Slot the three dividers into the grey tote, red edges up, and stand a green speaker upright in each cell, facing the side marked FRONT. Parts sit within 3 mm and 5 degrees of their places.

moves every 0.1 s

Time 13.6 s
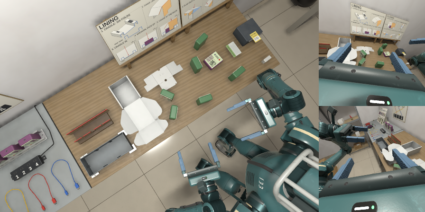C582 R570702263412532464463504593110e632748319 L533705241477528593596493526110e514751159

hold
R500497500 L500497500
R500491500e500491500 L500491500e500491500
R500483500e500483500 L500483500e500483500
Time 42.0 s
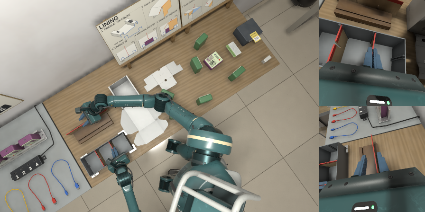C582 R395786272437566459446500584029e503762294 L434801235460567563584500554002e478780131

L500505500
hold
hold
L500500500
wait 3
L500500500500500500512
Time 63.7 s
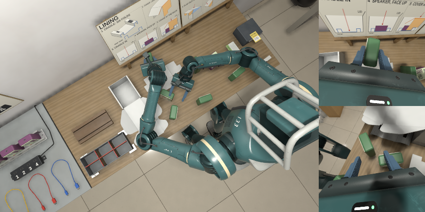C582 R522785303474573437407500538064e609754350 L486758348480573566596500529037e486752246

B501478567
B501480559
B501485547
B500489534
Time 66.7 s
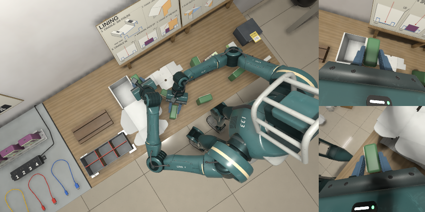C582 R519792285488574434402500518037e595758352 L470758320461573556582500557037e496752223

R500466499 L470500460500482500500
R500458500500501500500 L468500457500480500500
R501453502500503500500 L468499456500480500500
R506453509500505500500 L468499457500480500500
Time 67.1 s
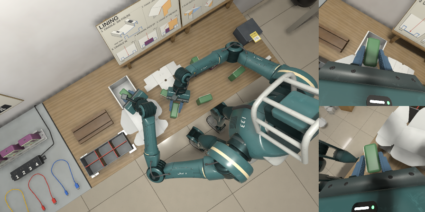C582 R519774286486574434402500521037e592750355 L457758302446573543562500578037e496751212

R512458517500506500500 L469499457500481501500
R519468527499507500500 L469500456499480500500
R525481535499506500500 L469499457499480500500
R528491540499505500500 L469499457500480500500
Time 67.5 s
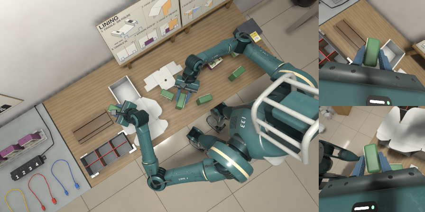C582 R527763296480574435404500530037e601745365 L445759285438573527540500592037e497748204

R530496541500505500500 L469499456500481501500
R530499540500505500500 L471499456500481500500
R530500542500505500500 L470499455500480500500
R529501541500505499500 L471500457499480500500
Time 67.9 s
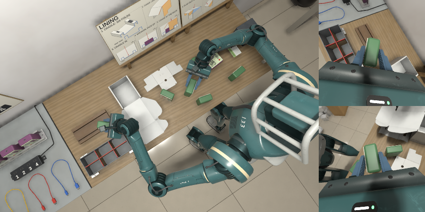C582 R539762314474573437407499537037e619746375 L431758267432573509512500599037e498746198

R529500542500505499500 L471500457499480500500
R530500541500504500500 L471499456500481501500
R529500540500504500500 L472500457500481501500
R525500535499504500500 L472504457500480500500
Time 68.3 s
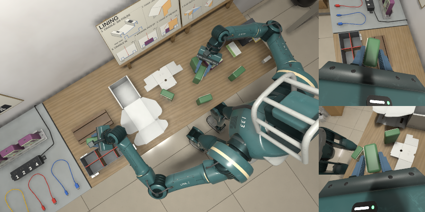C582 R553762334470574439410500544037e638745379 L417759245433573486479500598037e497743197

R519500527499503500500 L473509459500480500500e497494503
R510500514500502500500 L475513460500481500500e496490502
L476514462499482501500e495489504
R500499500 L481513469499485501500e495491506
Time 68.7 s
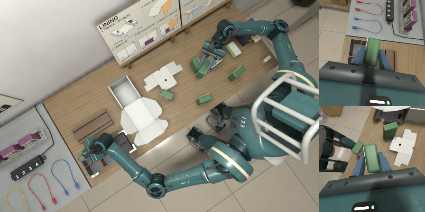C582 R557762339468573440412500547037e646744380 L407764230439573470456500590037e496740198

L487510479500490500500e496493506
L494504490500495500500e498497504
Le499498501
L500500501
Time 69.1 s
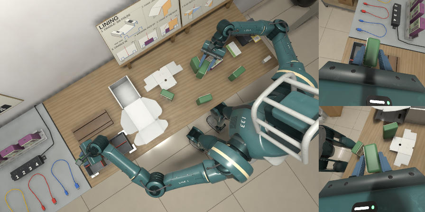C582 R557762339468573440412500547037e646744380 L404767225442573464447500585037e495738200

L500499500
L499500500
L493502496501500501500
L488507493
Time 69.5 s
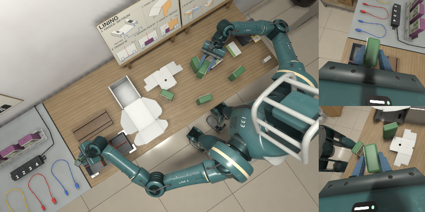C582 R557762339468573440412500547037e646744380 L402768223442573464447499585037e495738200

L491516494
L496524498
L499530500e502505500
L500531500e501504500
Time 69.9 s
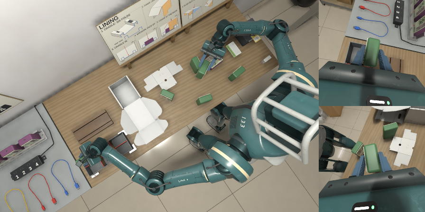C582 R557762339468573440412500547037e646744380 L400779222442573464447499585037e495740202

L501531499
L501529500
L501524500
L501518500
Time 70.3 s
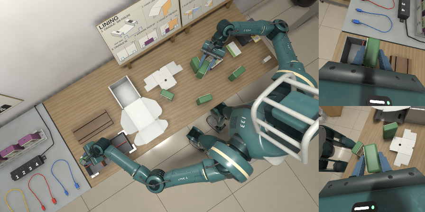C582 R557762339468573440412500547037e646744380 L400790222442573465447499585037e495744203

L501510500
hold
hold
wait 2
L500498500
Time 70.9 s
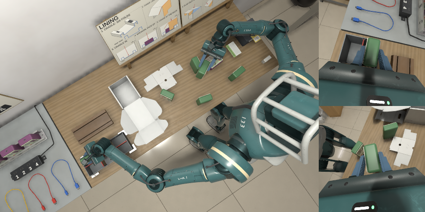C582 R557762339468573440412500547037e646744380 L400793222442573465447499585037e496745203

hold
L500498500
hold
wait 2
L500502500
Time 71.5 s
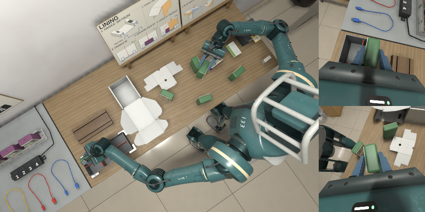C582 R557762339468573440412500547037e646744380 L400792222442573465447499585037e496745203

L501504499501499500500
hold
L501501500500500500510
L500501500500500500506
hold
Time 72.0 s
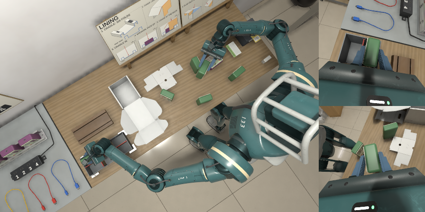C582 R557762339468573440412500547037e646744380 L400794222442573465446498584037e496745203

hold
hold
hold
hold
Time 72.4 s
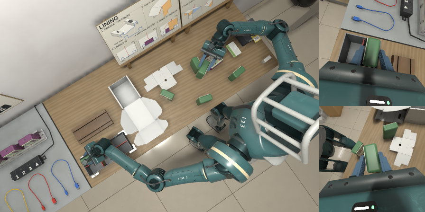C582 R557762339468573440412500547037e646744380 L400794222442573465446498584043e496745204

hold
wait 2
L500492500
L500484500
L500476500
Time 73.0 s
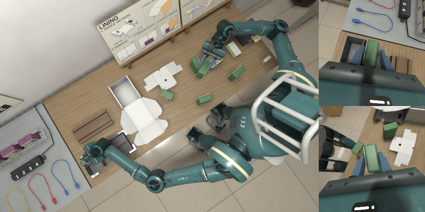C582 R557762339468573440412500547037e646744380 L400791222442573465446498584043e496744203

L502473501500502500521
L510476506500507500500
L520482513500513500500
L526488516500517500500
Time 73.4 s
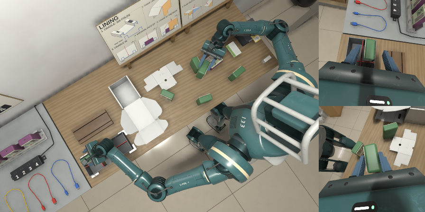C582 R557762339468573440411500547037e646744380 L404781225439573471455498589062e497740195

L529492518500520500500
L529495519500520499500
L529496521500520499500
L528496522500520499500
